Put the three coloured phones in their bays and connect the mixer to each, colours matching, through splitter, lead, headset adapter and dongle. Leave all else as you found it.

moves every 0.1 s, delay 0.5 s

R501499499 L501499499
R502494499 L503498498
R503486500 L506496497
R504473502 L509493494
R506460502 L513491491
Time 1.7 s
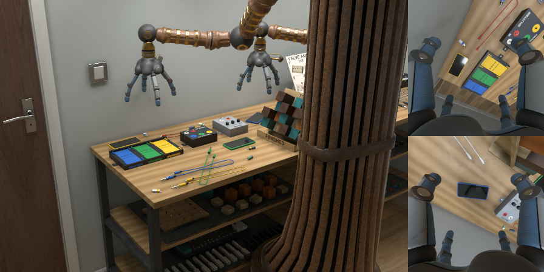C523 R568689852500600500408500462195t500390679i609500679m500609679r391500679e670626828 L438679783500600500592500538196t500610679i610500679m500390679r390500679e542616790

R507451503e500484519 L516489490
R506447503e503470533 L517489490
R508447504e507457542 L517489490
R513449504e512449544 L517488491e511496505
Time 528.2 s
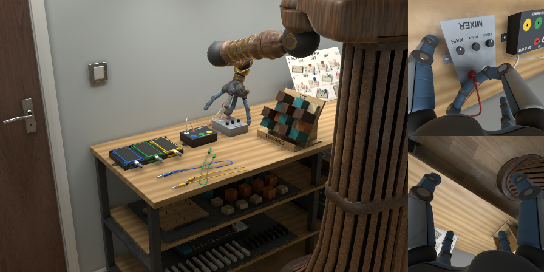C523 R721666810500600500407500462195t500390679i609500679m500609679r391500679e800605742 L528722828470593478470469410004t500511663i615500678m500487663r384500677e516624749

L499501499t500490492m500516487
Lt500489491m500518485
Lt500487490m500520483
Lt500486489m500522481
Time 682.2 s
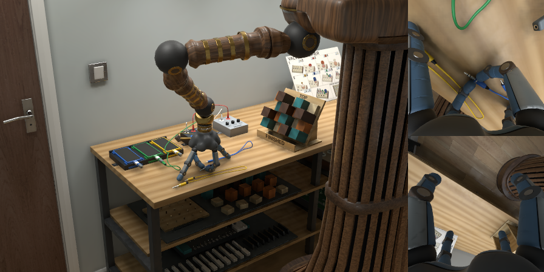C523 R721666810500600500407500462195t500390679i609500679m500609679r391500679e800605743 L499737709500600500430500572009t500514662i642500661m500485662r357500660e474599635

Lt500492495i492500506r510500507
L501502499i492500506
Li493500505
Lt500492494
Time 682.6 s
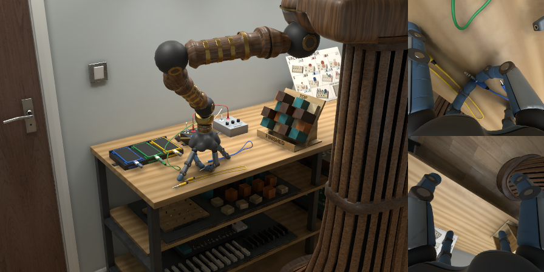C523 R721666810500600500407500462195t500390679i609500679m500609679r391500679e800606743 L499737709500600500430500572007t500513661i640500663m500487660r359500662e474599635

L500503499
hold
hold
L501502499i494500504m500509495r508500506
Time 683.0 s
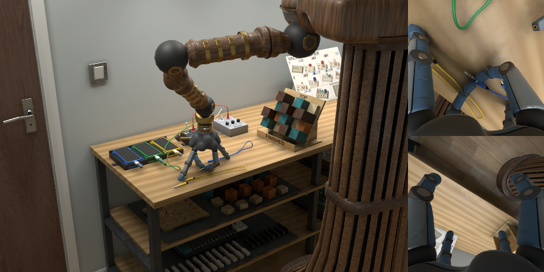C523 R721666810500600500407500462195t500390679i609500679m500609679r391500679e800605743 L499737709500600499430500572006t500513662i636500666m500488660r361500664e473599635

L501500499t500493495m500508496
L501495500t500494496m500507497
L501490501m500506496r508500506
L502484504501499499500t500495496r508500505
L505479509501498499500m499506496r507500504
L510478518501495499500m499505497r504500502
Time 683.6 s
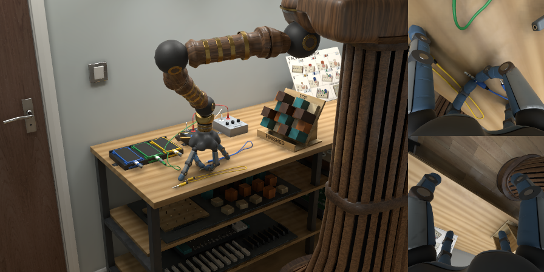C523 R721666810500600500407500462195t500390679i609500679m500609679r391500679e800606743 L499737709499600499430500572006t500513662i634500667m500488660r362500664e473598635

L515481527502491499500r505500502
L519484535502488499500m500505497r505500503
L522485538502486498500r506500503
L523485540503485498500r505500502
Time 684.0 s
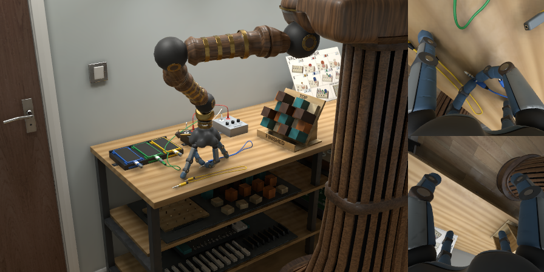C523 R721666810500600500407500462195t500390679i609500679m500609679r391500679e800605743 L500732710500600500430500571006t500513662i624500674m500487661r370500671e473595635

L522486540503485498500r502500501
L522486540503486498500r503500501
L522487540503487499500
L519490540503489499500
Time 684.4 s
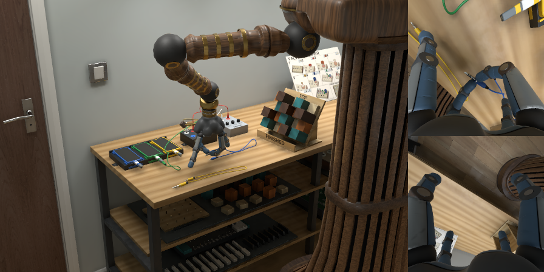C523 R721666810500600500407500462195t500390679i609500679m500609679r391500679e800605743 L506724722501600502421500562006t500513662i624500674m500487662r378500674e472595641

L515495541503491499500
L511499541503493499500
L510501541503494499500
L509502541503495500500
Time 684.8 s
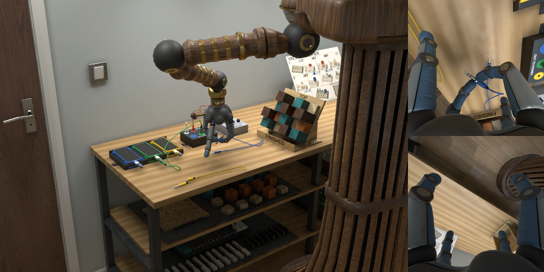C523 R721666810500600500407500462195t500390679i609500679m500609679r391500679e800605743 L516717740503600506409501542006t500513662i624500674m500487662r382500676e471602652

L508502541503496500500
L508503539503496500500
L507503537503495500500
L506505529
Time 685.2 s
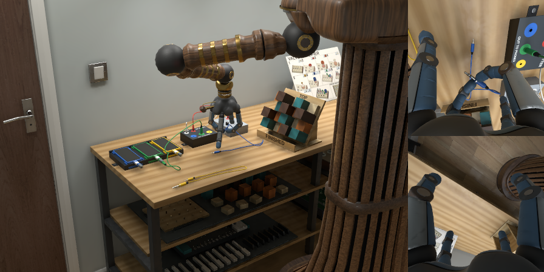C523 R721666810500600500407500462195t500390679i609500679m500609679r391500679e800605743 L523715759504599510404501528006t500513662i624500674m500487662r384500677e471610667

L504507521502498500500
L502510512e504506512
L501511505
L500510502
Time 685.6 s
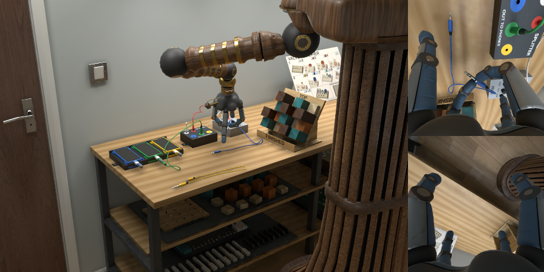C523 R721666810500600500407500462195t500390679i609500679m500609679r391500679e800605742 L527716778503599513402501521006t500513662i624500674m500487662r384500677e474616683

L500510503
L500507502
L500504501m499504498
L500502500
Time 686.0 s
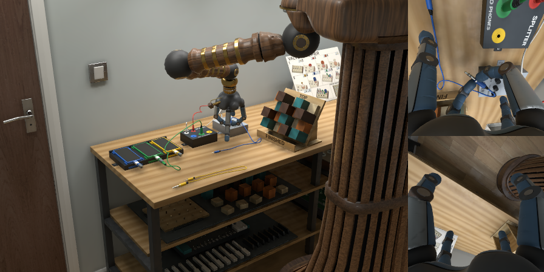C523 R721666811500600500407500462195t500390679i609500679m500609679r391500679e800606742 L529720788503599515401501517006t500513662i624500674m500487662r384500677e476620692

hold
Lm499506497
hold
hold
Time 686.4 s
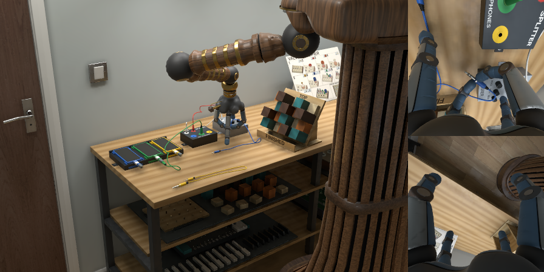C523 R721666810500600500407500462195t500390679i609500679m500609679r391500679e800606742 L530724790503599515401501517006t500513662i624500674m500487662r384500677e478622693

hold
hold
L499499498
Lt500495497m500507496
